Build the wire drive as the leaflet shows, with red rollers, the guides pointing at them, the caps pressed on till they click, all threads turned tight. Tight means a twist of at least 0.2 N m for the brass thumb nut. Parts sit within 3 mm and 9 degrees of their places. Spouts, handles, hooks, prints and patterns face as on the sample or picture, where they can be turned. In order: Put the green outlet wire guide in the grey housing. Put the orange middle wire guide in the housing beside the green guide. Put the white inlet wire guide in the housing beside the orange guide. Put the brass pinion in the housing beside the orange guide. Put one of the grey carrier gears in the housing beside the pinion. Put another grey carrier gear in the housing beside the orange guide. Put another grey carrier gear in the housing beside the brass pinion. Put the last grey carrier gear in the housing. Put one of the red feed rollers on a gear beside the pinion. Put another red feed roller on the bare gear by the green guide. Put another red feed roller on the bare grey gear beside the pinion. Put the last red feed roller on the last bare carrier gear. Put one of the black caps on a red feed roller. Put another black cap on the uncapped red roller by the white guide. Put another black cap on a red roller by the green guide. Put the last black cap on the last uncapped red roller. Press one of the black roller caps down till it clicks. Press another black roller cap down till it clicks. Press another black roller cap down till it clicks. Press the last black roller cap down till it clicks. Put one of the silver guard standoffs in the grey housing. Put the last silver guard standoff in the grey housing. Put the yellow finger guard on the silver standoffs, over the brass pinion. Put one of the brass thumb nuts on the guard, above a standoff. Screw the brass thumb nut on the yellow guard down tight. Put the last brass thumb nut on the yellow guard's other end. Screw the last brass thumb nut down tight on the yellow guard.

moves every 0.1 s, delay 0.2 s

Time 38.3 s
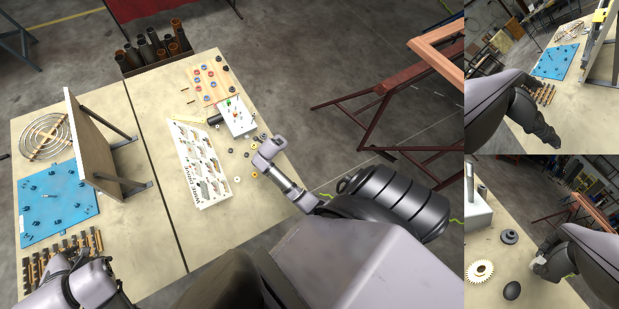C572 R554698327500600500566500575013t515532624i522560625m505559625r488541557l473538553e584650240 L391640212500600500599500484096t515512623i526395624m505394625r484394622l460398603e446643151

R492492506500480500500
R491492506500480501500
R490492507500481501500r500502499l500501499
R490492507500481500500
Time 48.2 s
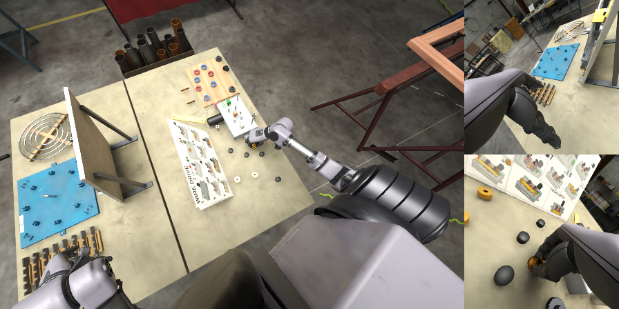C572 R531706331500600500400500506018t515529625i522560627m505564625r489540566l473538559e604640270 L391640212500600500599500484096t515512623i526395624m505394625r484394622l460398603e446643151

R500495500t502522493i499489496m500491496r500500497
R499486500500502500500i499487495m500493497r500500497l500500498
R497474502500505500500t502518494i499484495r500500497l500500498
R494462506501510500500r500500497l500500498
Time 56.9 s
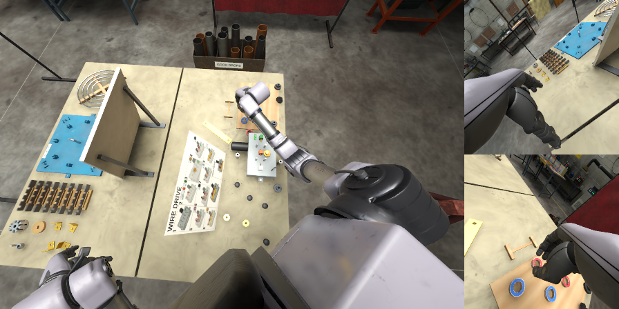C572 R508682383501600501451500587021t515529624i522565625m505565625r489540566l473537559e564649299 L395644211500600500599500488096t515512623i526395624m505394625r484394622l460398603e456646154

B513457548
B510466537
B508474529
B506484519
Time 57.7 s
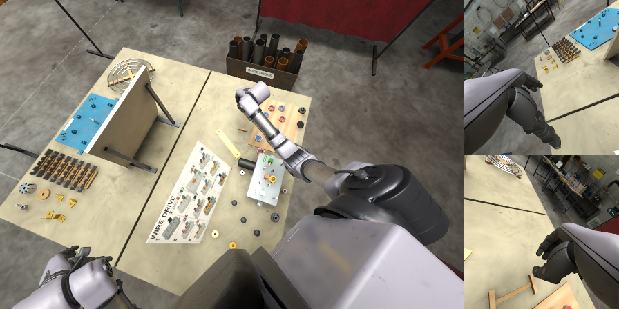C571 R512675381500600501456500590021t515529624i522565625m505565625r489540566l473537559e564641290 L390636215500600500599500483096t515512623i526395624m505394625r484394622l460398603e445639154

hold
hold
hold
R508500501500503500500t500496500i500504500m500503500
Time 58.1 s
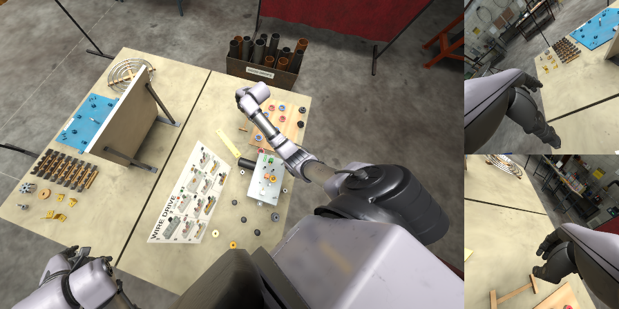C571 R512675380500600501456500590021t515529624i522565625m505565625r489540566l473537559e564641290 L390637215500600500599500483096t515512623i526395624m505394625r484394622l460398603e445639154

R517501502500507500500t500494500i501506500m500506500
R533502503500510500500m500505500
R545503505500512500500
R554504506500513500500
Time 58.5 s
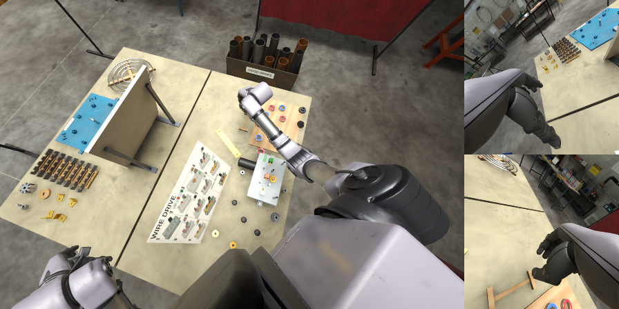C571 R519675381500600501464499593032t515524624i523570625m505570625r489540566l473537559e570641290 L390636215500600500599500483096t515512623i526395624m505394625r484394622l460398603e445639154

R557505507500512500500
R557505506500511500500
R557505507500511500500
R556505507500511500500
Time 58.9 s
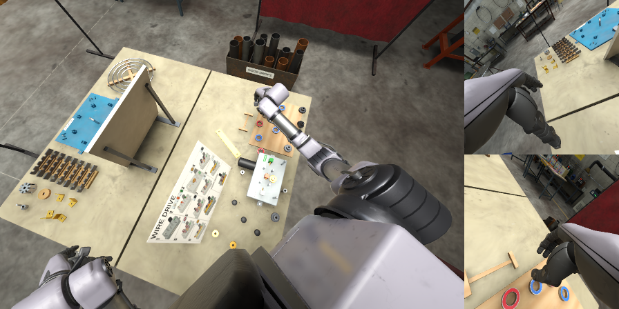C571 R543677384500600501481499598033t515523624i523571625m505571625r489540566l473537559e592635290 L390637215500600500599500483096t515512623i526395624m505394625r484394622l460398603e444639154

R557506507500511500500
R557507506500511500500
R558508506500511500500
R557508506500511500500
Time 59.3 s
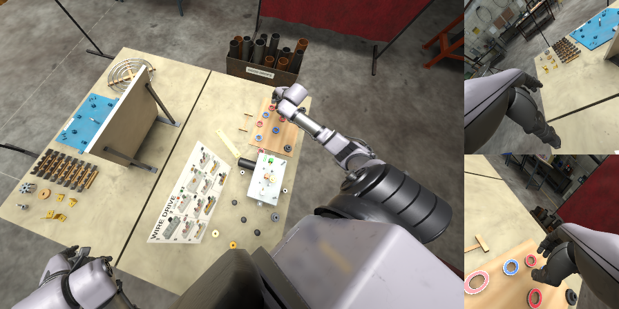C571 R566679387500600500497500600033t515523624i523571625m505571625r489540566l473537559e610623292 L390637215500600500599500483096t515512623i526395624m505394625r484394622l460398603e444639154

R556509506500511500500
R556510507500512500500
R555512506500512500500
R552515506500512500500
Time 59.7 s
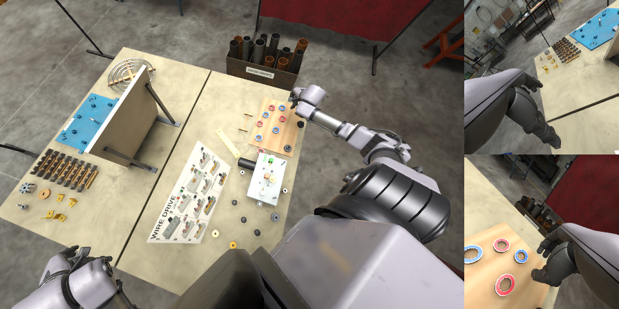C571 R590683389500600500513500599033t515523624i523571625m505571625r489540566l473537559e621611293 L390637215500600500599500483096t515512623i526395624m505394625r484394622l460398603e444639154

R546517505500511499500
R532517503500510499500
R518516502500508500500
R507510501
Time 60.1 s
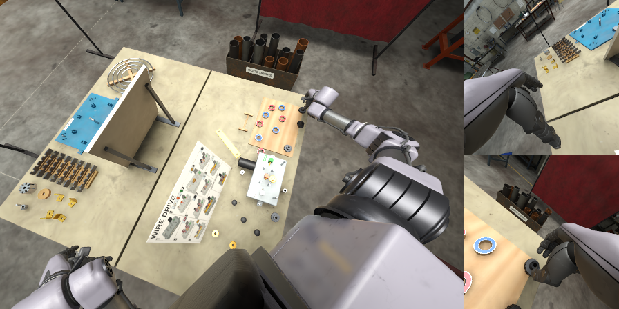C571 R609690391500600500529500596033t515523624i523571625m505571625r489540566l473537559e621611293 L390637215500600500599500483096t515512623i526395624m505394625r484394622l460398603e445639154

hold
R500500500500500499500
hold
hold
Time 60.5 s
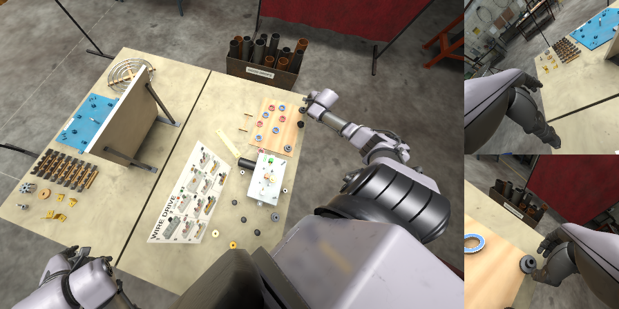C571 R611692392500600500532500595033t515523624i523571625m505571625r489540566l473537559e619614293 L390637215500600500599500483096t515512623i526395624m505394625r484394622l460398603e445639154

R497509504
R495517507
R494518505
R498513501
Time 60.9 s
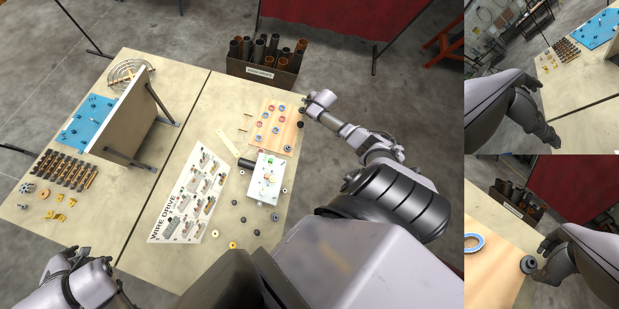C571 R610696393500600500532500595033t515523624i523571625m505571625r489540566l473537559e614618293 L390637215500600500599500483096t515512623i526395624m505394625r484394622l460398603e445639154

R501509500
R500507500
hold
hold
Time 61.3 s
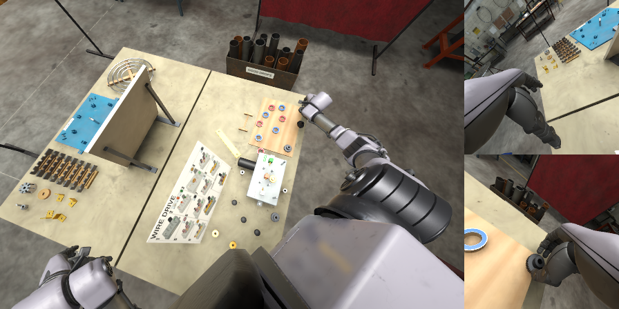C571 R609700393500600500532500595033t515523624i523571625m505571625r489540566l473537559e610622294 L390637215500600500599500483096t515512623i526395624m505394625r484394622l460398603e445639154

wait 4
R501500500
hold
hold
hold
Rt500504500i500497500m500497500
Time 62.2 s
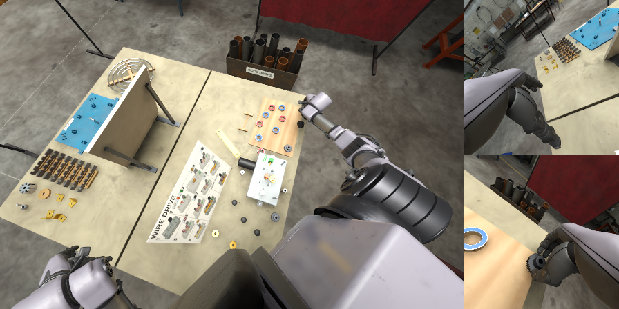C571 R610700393500600500532500595033t515523624i523571625m505571625r489540566l473537559e610622294 L390637215500600500599500483096t515512623i526395624m505394625r484394622l460398603e445639154

Rt500505500i500496500m500495500
Ri500496500m500495500
Rt500504500i500496500m500500499
Rt500499500i500496500m500501500
Ri500496500
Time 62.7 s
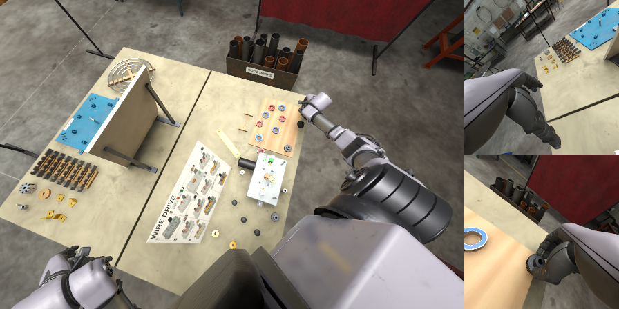C571 R610700393500600500532500595025t515527624i522566625m505568625r489540566l473537559e610622294 L390637215500600500599500483096t515512623i526395624m505394625r484394622l460398603e445639154

Rt501503500i500499500m500499500
Rt501511497i500496498m500495498r500500498l500500499
Rt502519495i499493498m500492497r500500497l500500497
Rt502521494i499491497m500491497r500500497
R500495499r500500497l500500498
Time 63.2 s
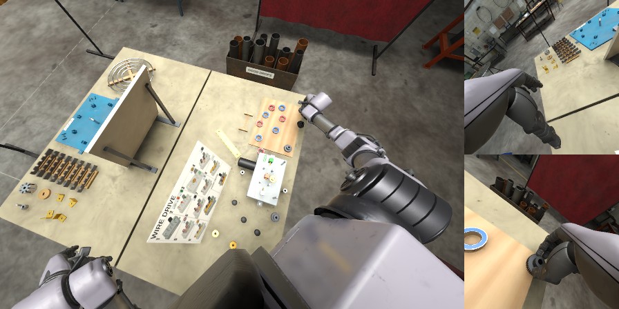C571 R610700393500600500532500595025t515527624i522565625m505568625r489540565l473537558e610622294 L390637215500600500599500483096t515512623i526395624m505394625r484394622l460398603e445639154

R499485499500499500500r500500497l500500498
R493476495500498500500r500500497l500500498
R482469487500496500500r500501497l500500498
R471471476500495500500
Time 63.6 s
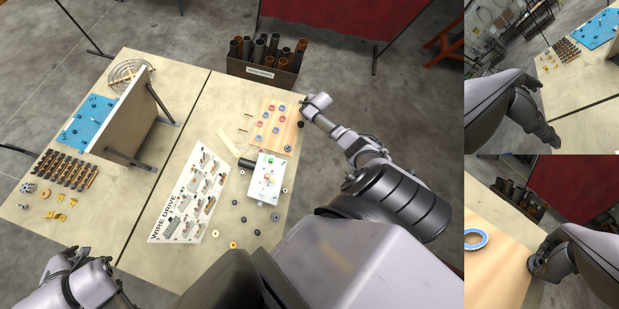C571 R609697393500600500532500595024t514528624i522566625m505568625r489540560l473537555e615618293 L390637215500600500599500483096t515512623i526395624m505394625r484394622l460398603e445639154

R465476470500495500500r500501498l500501498
R460480467500495501500
R459484467499496501500
R458486466499496500500r500501499l500501499
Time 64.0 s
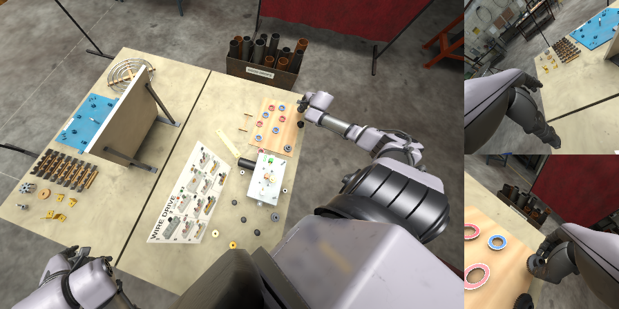C571 R597685383501600501525499597024t514528624i522566625m505568625r488541558l473538553e627605290 L390637215500600500599500483096t515512623i526395624m505394625r484394622l460398603e445639154

R457488466499495500500
R457489465499495501500
R457490465500496501500r500501499l500501499
R457491465500496500500
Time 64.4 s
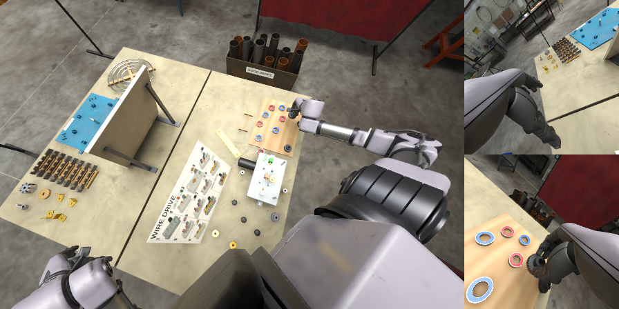C571 R580680368501600500519500598024t514528624i522566625m505568625r488542556l472539552e629606286 L390637215500600500599500483096t515512623i526395624m505394625r484394622l460398603e445639154

R456493465499496500500
R457493466499495501500
R458494467500495501500
R458494466500495500500
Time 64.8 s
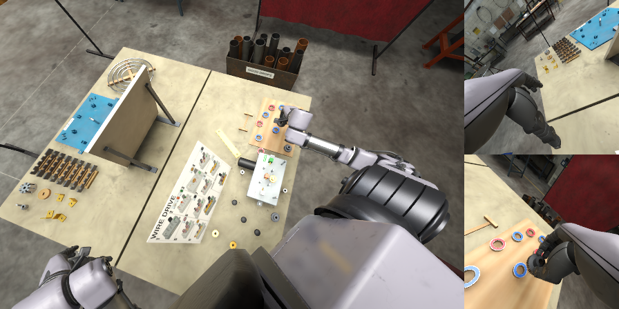C571 R562676354500600500514500599024t514528624i522566625m505568625r488543556l472540551e617627271 L390636215500600500599500483096t515512623i526395624m505394625r484394622l460398603e445639154

R457495465500496500500
R459495467500496500500
R461497468499495500500
R467497473499495500500
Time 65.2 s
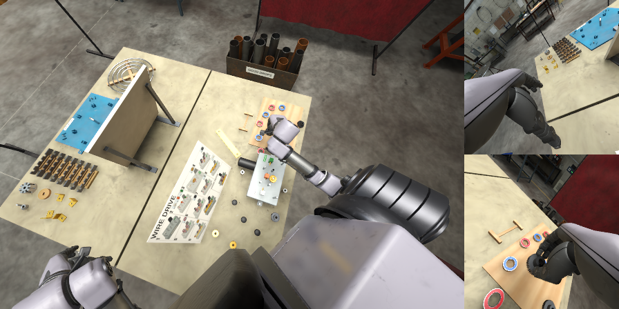C571 R544674339500600501507499600024t514528624i522566625m505568625r488543556l472540551e590645251 L390636215500600500599500483096t515512623i526395624m505394625r484394622l460398603e445639154

R477498481500496500500
R487499489500497500500
hold
R499500500
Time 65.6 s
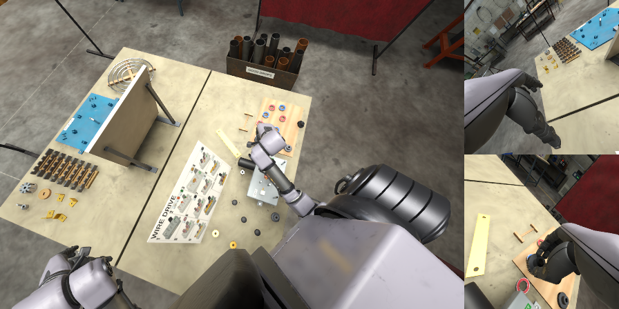C571 R532673329501600500501500600024t514528624i522566625m505568625r488543556l472540551e571648237 L390636215500600500599500483096t515512623i526395624m505394625r484394622l460398603e445639154

R500500501500500501500
hold
R500499500
B498504495
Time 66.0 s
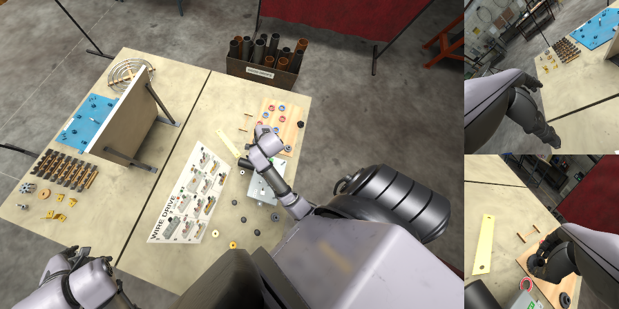C571 R531673329500600500500500600024t514528624i522566625m505568625r488543556l472540551e571648237 L390637215500600500599500483096t515512623i526395624m505394625r484394622l460398603e445639154

B492514482
B484527464
B477538448
B472545439
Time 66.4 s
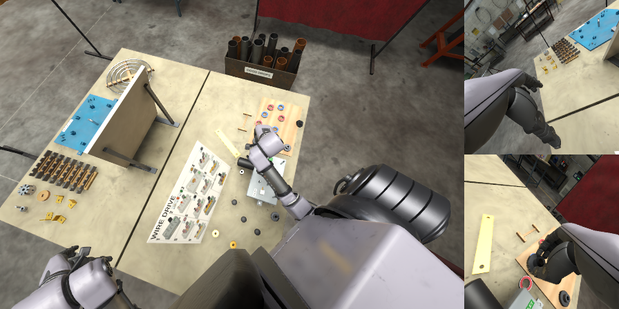C571 R533673326500600500502500600024t514528624i522566625m505568625r488543556l472540551e571648231 L389637215500600500598500481096t515512623i526395624m505394625r484394622l460398603e441639153

B472545439
B475540445
B481529459
R500499502 B490516477
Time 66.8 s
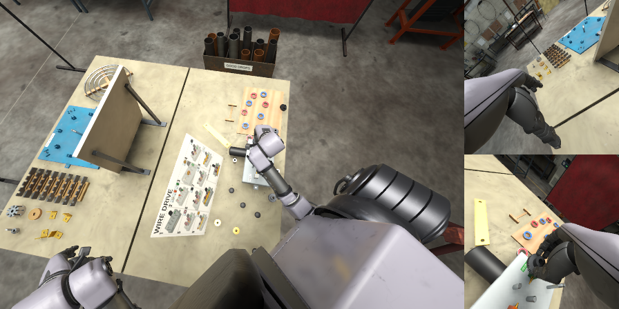C572 R534675318500600500505500600024t514528624i522566625m505568625r488543556l472540551e570650222 L387638211500600500598500478096t515512623i526395624m505394625r484394622l460398603e437641148

hold
hold
hold
hold
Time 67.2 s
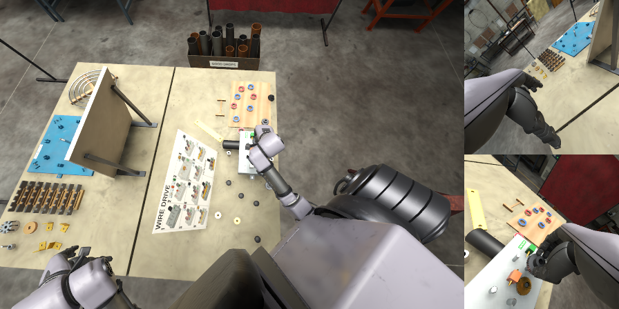C572 R526678325500600500499500600024t514528624i522566625m505568625r488543556l472540551e567653234 L385642210500600500599500483096t515512623i526395624m505394625r484394622l460398603e441644150

hold
hold
R501505501500497500500
R503510501500494500500
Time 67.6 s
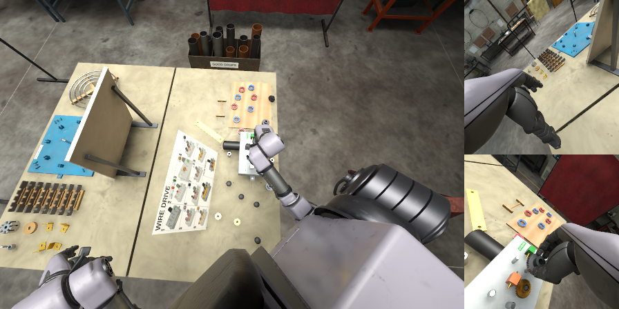C572 R526678324500600500500500600024t514528624i522566625m505568625r488543556l472540551e567653233 L386642210500600500599500483096t515512623i526395624m505394625r484394622l460398603e440644150

R505513501500493500500
R504512501500493500500
R502507500
R500502500
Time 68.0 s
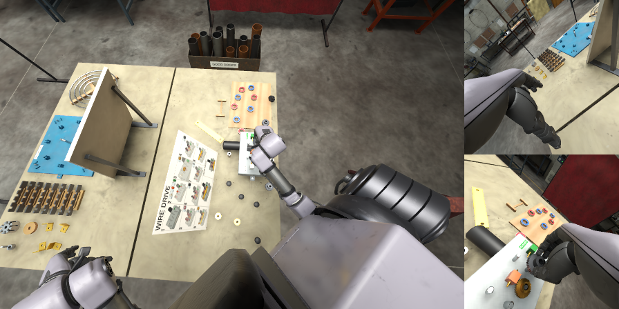C572 R528682325500600500492500600024t514528624i522566625m505568625r488543556l472540551e574652234 L386642210500600500599500483096t515512623i526395624m505394625r484394622l460398603e440644150

hold
hold
hold
hold
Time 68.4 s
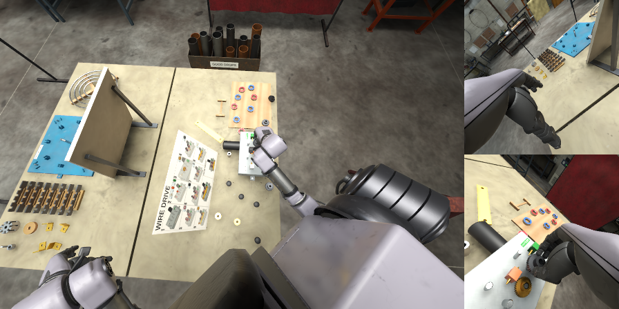C572 R528684325500600500489500599024t514528624i522566625m505568625r488543556l472540551e574652234 L386642210500600500599500483096t515512623i526395624m505394625r484394622l460398603e440644150

hold
R500500501
hold
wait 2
R499501500
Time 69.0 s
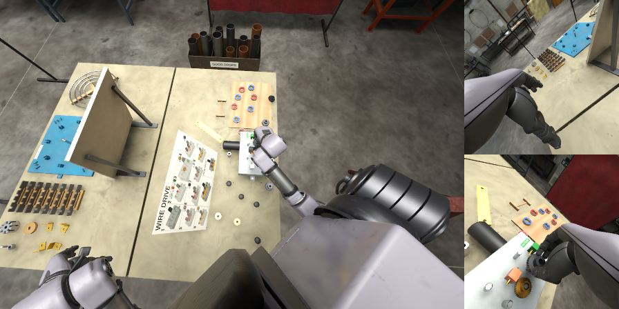C572 R528684325500600500489500599024t514528624i522566625m505568625r488543556l472540551e575652234 L386642210500600500599500483096t515512623i526395624m505394625r484394622l460398603e440644150

R499504500
R499505500
R500506500
R500506500
R500505500
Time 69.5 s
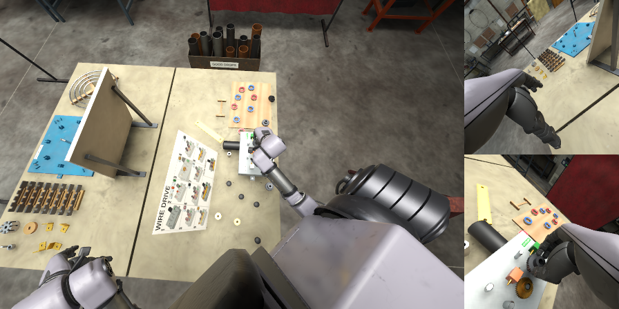C572 R527686325500600500489500599024t514528624i522566625m505568625r488543556l472540551e574652234 L386642210500600500599500483096t515512623i526395624m505394625r484394622l460398603e440644150

R500503500
hold
hold
hold
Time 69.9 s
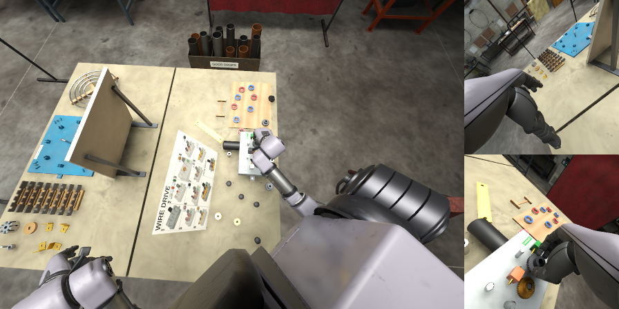C572 R527687325500600500489500599024t513528624i522566625m505568625r488543556l472540551e575652234 L386642210500600500599500483096t515512623i526395624m505394625r484394622l460398603e440644150

R500508500
R500516500
R500516499
R500512500
R500507500
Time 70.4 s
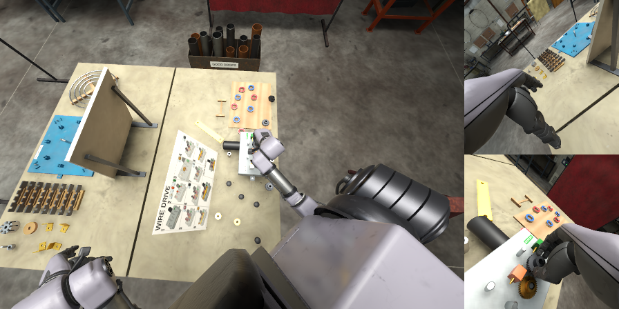C572 R527692325500600500489500599024t513528624i522566625m505568625r488543556l472540551e575652233 L386642210500600500599500483096t515512623i526395624m505394625r484394622l460398603e440644150

hold
hold
hold
Rt503515496i499493498m500493497r500499502l500499502
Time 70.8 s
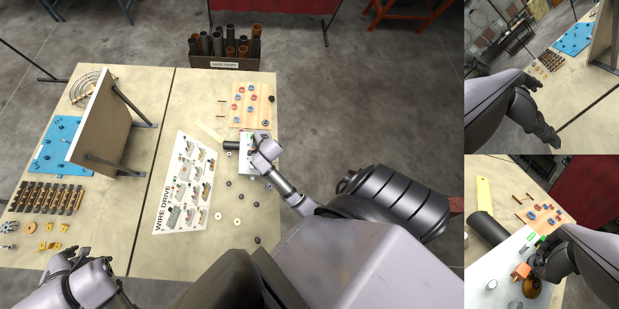C572 R527694325500600500489500599024t513528624i522566625m505568625r488543556l472540551e575652233 L386642210500600500599500483096t515512623i526395624m505394625r484394622l460398603e440644150

R500498500t502506499i500498500m500496499r500497506l501498505
R500490500t502499500i500501500m500499500r500498506l501498507
R500479501500501500500t501498500i500502500r500499506l500499506
R499468509500505500500r500500505l500500504
R500464520500510500500
R506475535500513500500
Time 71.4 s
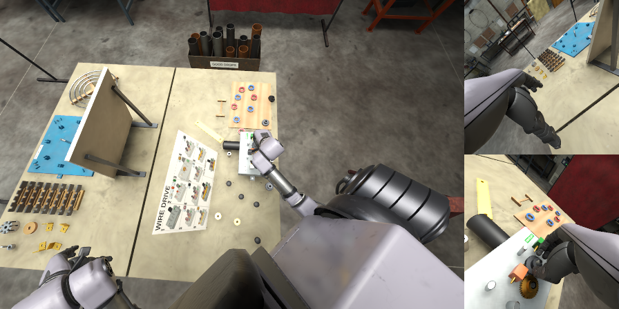C572 R528688325500600500491500600025t515527624i522567625m505567625r489540563l473538558e574652235 L386642210500600500599500483096t515512623i526395624m505394625r484394622l460398603e440644150

R515491546499513499500
R522502552499512499500
R524507551500510500500
R524511546501508500500
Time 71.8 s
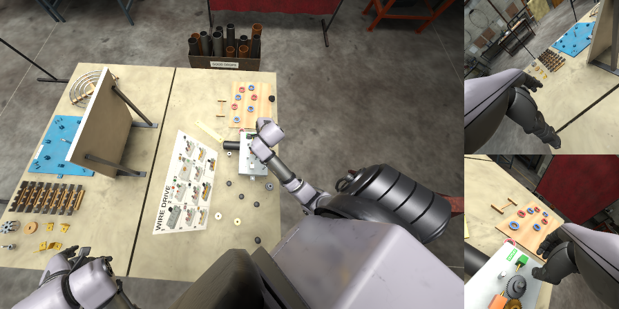C572 R531680341500600499508501600026t515526624i522568625m505567625r489540566l473538560e579652257 L386642210500600500599500483096t515512623i526395624m505394625r484394622l460398603e441644150

R522514540501507500500
R517515529500506500500
R510513517500505500500
R505509507
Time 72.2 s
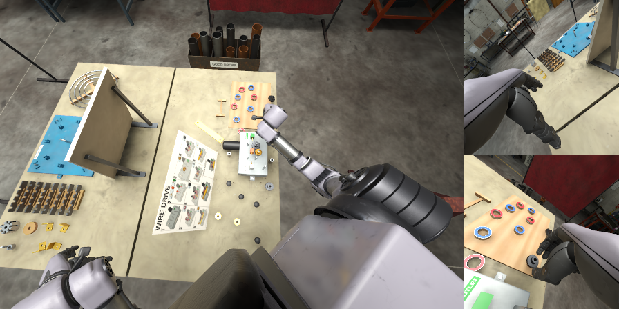C572 R541685360500600500520500598026t515526624i522568625m505567625r489541566l473538560e585647271 L386642210500600500599500483096t515512623i526395624m505394625r484394622l460398603e440644150

R501503502
hold
hold
hold
